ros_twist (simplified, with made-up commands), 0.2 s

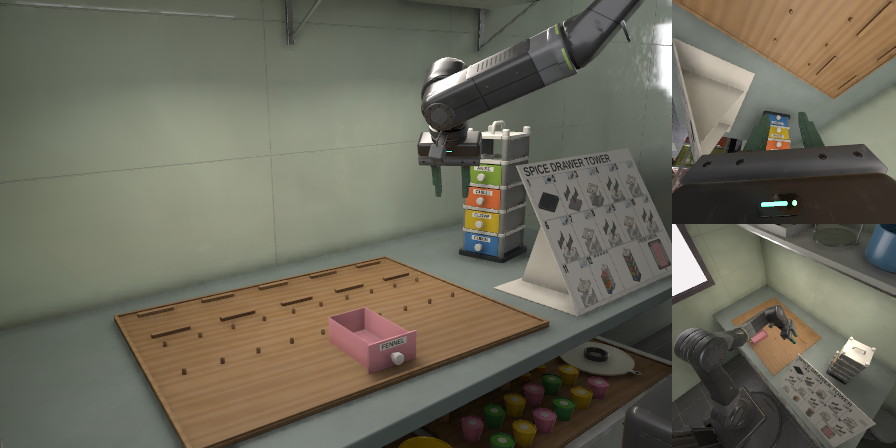R 568 34 220, 26 -39 -88, 83 56 0, 41. Base. Camera -129 837 410, 78 -58 -24, -60 -80 -3

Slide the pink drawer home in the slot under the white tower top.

twist: {linear: {x: -0.120, y: 0.203, z: -0.042}, angular: {x: 0.01, y: 0.02, z: 0.59}}
gripper: {position: 0.041}
cmd_vel: {linear: {x: 0.000, y: 0.000}, angular: {z: 0.00}}
